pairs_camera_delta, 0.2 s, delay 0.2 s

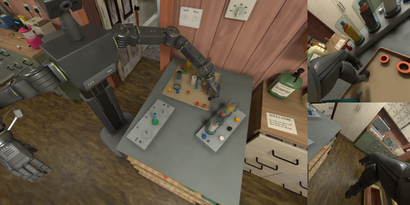R -382 195 466, 4 58 82, 75 53 -41, 81, tips 13 -10 103, 18 89 104, 3 90 105, -11 90 102, -24 88 86. L 386 -44 931, 4 58 81, -74 -53 41, 22, tips 12 -22 105, 20 -57 105, 5 -57 105, -8 -34 55, -18 -33 50. Base. Camera 1651, -4 -58 -81

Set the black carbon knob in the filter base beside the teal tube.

R: position x=+0 y=+0 z=+0 thumb thumb_x=+0 thumb_y=+0 thumb_z=+0 | L: position x=+0 y=+5 z=+6 grip=-2 thumb thumb_x=+0 thumb_y=-1 thumb_z=+0 index index_x=+0 index_y=+0 index_z=+0 middle middle_x=+0 middle_y=+1 middle_z=+0 ring ring_x=+0 ring_y=+0 ring_z=+0 little little_x=+0 little_y=+0 little_z=-1 | base forward=+0 left=+0 turn_left=+0.0
